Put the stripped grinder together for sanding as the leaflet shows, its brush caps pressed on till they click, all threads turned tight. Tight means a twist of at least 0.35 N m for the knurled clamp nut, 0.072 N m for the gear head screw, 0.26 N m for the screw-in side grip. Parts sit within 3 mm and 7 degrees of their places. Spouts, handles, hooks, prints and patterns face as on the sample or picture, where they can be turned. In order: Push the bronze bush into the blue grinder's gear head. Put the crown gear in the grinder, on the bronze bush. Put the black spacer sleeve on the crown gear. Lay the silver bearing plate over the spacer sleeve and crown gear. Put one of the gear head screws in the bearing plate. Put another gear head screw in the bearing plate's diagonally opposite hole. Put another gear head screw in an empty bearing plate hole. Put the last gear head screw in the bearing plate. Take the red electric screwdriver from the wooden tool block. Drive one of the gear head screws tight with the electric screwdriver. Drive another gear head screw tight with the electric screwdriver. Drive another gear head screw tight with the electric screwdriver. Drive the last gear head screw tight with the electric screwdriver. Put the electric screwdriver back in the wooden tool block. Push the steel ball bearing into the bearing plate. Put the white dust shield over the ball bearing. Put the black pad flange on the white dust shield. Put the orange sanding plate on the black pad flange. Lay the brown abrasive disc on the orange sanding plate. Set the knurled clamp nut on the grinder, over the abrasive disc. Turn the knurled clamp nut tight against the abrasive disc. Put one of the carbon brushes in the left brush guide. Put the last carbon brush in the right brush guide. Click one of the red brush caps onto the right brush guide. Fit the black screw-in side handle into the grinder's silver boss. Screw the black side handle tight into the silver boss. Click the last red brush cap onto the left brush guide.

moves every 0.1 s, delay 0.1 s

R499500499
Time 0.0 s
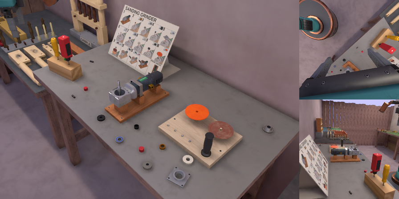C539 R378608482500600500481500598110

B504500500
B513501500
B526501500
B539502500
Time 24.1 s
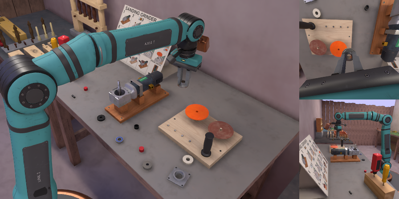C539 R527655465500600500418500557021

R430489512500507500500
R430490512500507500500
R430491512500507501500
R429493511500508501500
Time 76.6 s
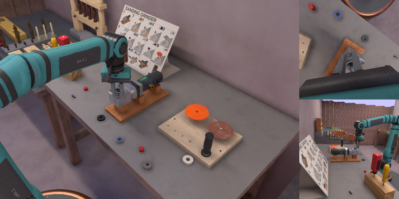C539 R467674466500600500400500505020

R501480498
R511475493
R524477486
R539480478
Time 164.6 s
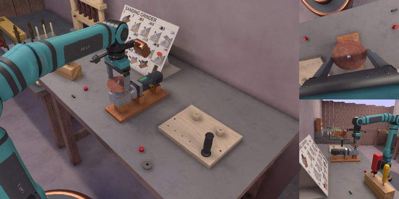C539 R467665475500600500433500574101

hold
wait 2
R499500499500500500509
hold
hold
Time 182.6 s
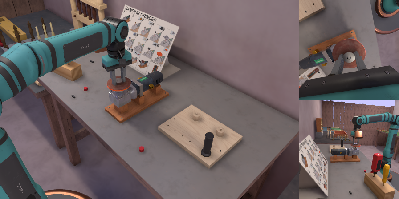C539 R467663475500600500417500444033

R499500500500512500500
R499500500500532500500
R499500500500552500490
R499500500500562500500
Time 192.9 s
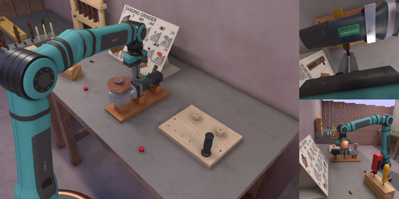C539 R484682513500600500427500432007

R503499494
R503499494
R504499494
hold
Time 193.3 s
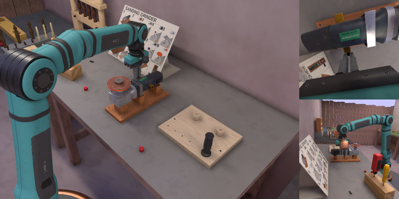C539 R485682511500600500427500432007

hold
hold
R500500498500500500515
hold
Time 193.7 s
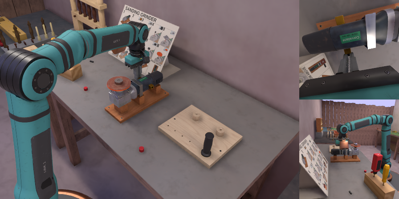C539 R486682511500600500427500432007

hold
hold
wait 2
R499485499
R498471501500502499500
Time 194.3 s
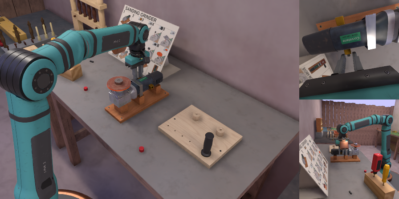C539 R486682511500600500427500432022

R492457507500513499500
R483452517500526500500
R472456528500537500500
R464465537500542500503
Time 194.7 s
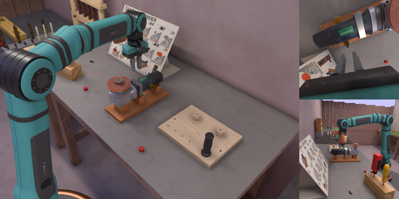C539 R481667516500600500413500451022

R458476543500545500500
R455485547500546500500
R453492548501546500500
R453498549501546500500
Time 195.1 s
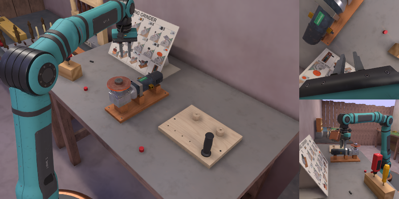C539 R467661531500600499400500501025

R453502549501546500500
R453506549500546500500
R453509548500546500500
R453512547500546500500
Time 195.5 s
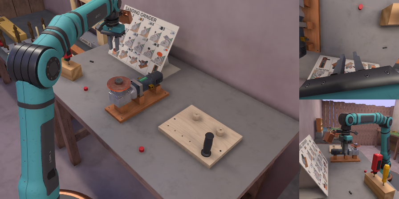C539 R454662546500600500411500546025

R454516547501546500500
R455519546501546500500
R456523546501546500500
R457527544500546500500
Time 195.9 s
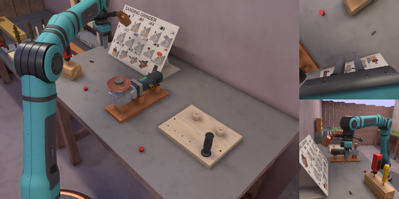C539 R437668564500600500453500588025

R459533542500546500500
R461538540500545500500
R466544535500545500500
R471548529500544500500
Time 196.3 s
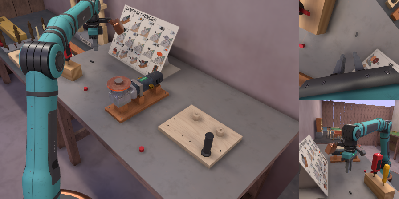C539 R426679576500600500498500600025

R480547520501539500500
R487541511501532500500
R494526505500520500500
R498513501
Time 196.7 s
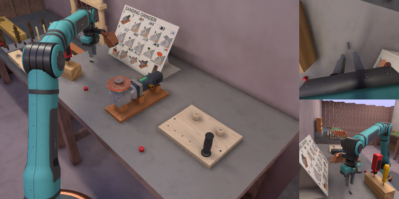C539 R419694583500600500541500591025

hold
hold
hold
R499508499
R499516499
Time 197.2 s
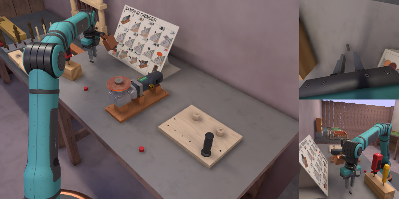C539 R419696583500600500545500589025

R499522499
R499521499
R499514498
hold
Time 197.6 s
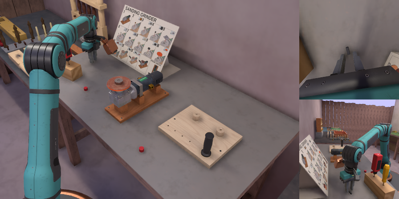C539 R419703583500600500545500589025

hold
R499500499
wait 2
R499499499501500500475
hold
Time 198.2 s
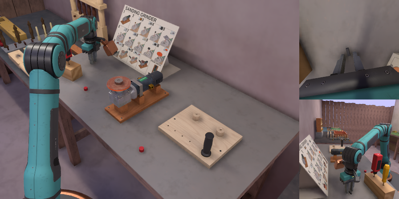C539 R419704583500600500545500589025

hold
R500499499500500500500
R500492499
R501479498
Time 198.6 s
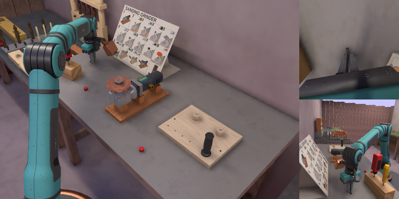C539 R419704583500600500545500589007

R505464493500501500500
R513451484500503500500
R522446474500504500500
R530448466500504500500
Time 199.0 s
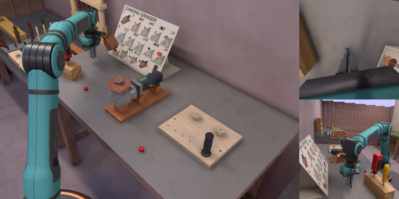C539 R421692581500600500547500588007

R535453461500504500500
R538458457500505500500
R540461455500505500500
R541464453500505499500
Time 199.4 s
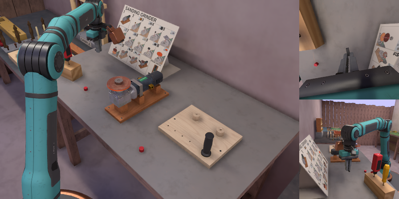C539 R433677568500600500551500586007

R542467452499504499500
R543470451499505499500
R544473451500505500500
R544475450500505500500
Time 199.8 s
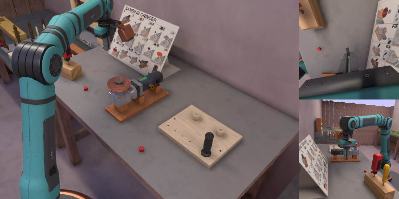C539 R447666552500600500556500583007

R545477450500504500500
R545479449500505499500
R546481448500505499500
R546484447499505499500
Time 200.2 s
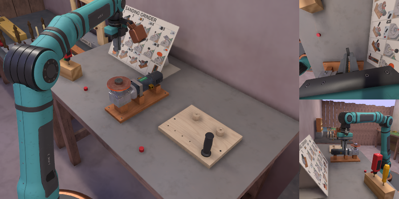C539 R465658533500600501561500579007

R547487447499505500500
R547490447499504500500
R547494447500504500500
R547498447500504499500
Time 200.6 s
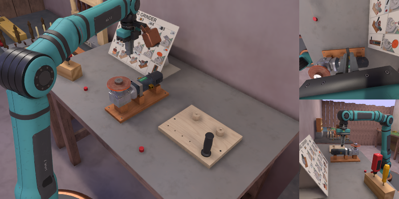C539 R481654516499600500565500576007

R547504447500505499500
R546510448500505499500
R544519450500505499500
R542529453499505499500
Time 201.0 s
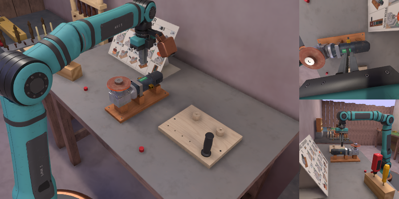C539 R496657499499600501569500572007

R536540460499505499500
R528551468499505500500
R518555478500504500500
R510551487500503500500
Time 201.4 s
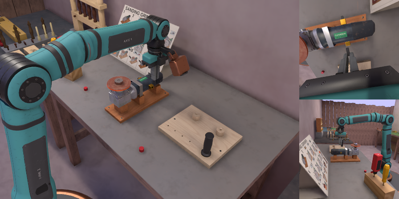C539 R507673487499600500573500568007

R504537494500502499500
R501521498
R499508499
hold
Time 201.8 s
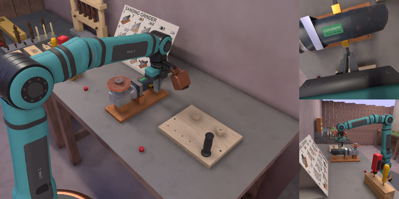C539 R508682486500600500574500567007

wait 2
R499500500500499500500
R498500501500498500500
R497500502500497500500
R496499503
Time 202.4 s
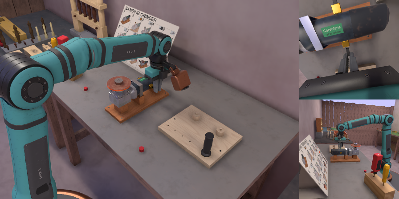C539 R508682486500600500573500568007

R495499504500498500500
R495499505
R495499505
R494499505
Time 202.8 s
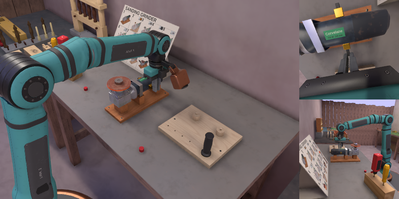C539 R507682488500600500572500569007

R494499504
R494499504
R495499504
hold
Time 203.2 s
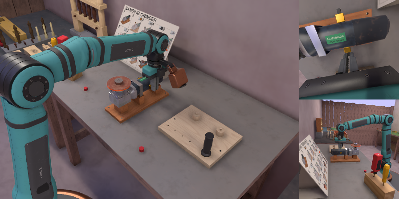C539 R505682489500600500572500570007

hold
hold
R499499499
R499499499501500500515
hold
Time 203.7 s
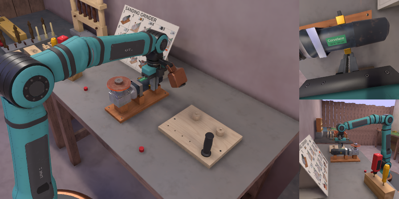C539 R505682490500600500572500569013

hold
R500500499500500500500
hold
hold
hold
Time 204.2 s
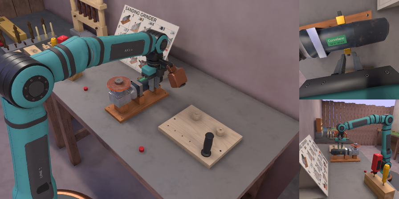C539 R505682490500600500572500570022

R499490499
R498481496
R496477486
R493480472
R490484455499500499500
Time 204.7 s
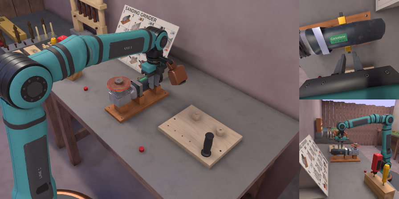C539 R504677488500600500572500569022

R487487442497499497516
R487489433493499492500
R487492429488498488500
R488495428485498485500
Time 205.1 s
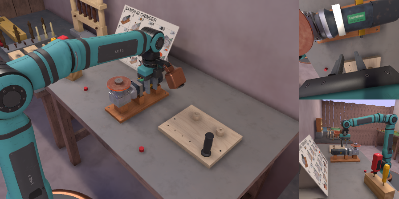C539 R501673472503600497571500570038

R488499427484497483500
R489503428484497482500
R489508428483497482500
R489515430483497482500
